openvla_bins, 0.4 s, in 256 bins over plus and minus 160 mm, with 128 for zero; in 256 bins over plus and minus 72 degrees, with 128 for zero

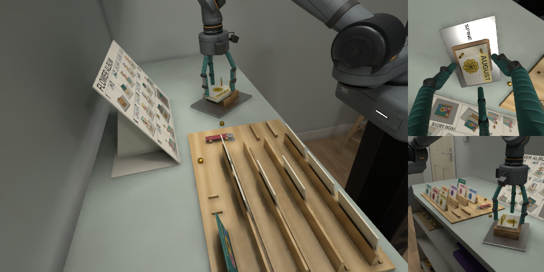R 50 -179 925, 10 81 58, 97 6 -25, 98. Camera 461, -9 -81 -58

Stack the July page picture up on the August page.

136 124 75 132 144 137 172
